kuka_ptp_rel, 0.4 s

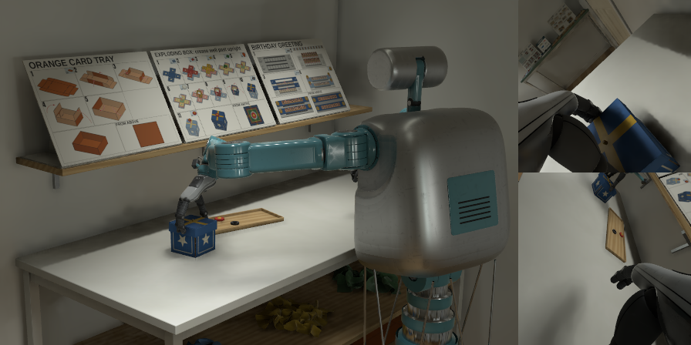R joints 44 37 -21 137 -117 101 173, 416 -165 124, 14 -12 -98, 43 90 -5, 96, tips 15 -27 114, 21 121 115, 4 121 115. L joints 95 75 -91 103 64 -111 136, 427 517 82, -1 -3 -100, 36 -93 3, 96, tips 15 11 124, 21 -100 125, 4 -100 125. Torso joints 228. Base. Camera -1413 1514 740, 81 -54 -24, -55 -83 1

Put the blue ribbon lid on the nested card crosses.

L: GRIP(96.0)
L: SET_thumb({thumb_x -0.1, thumb_y 11.6, thumb_z -3.5})
L: SET_index({index_x 0.1, index_y -8.9, index_z -1.4})
L: SET_middle({middle_x -0.1, middle_y -7.3, middle_z -0.5})
